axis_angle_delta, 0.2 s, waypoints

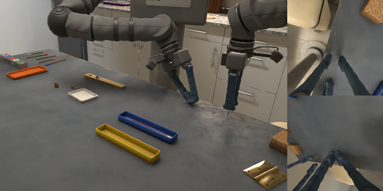R 398 130 19, 29 49 -82, -58 -59 -56, 0. L 444 241 43, 0 3 -100, 94 -35 -1, 22. Camera 1154 89 369, -90 -15 -42, -18 98 4

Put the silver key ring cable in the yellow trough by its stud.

right position: 0.0 0.0 -0.4; rotation: -0.35 0.93 -0.09 0.3; gripper: 0.0
left position: 0.4 -0.2 -2.1; rotation: 0.85 0.14 0.51 3.7
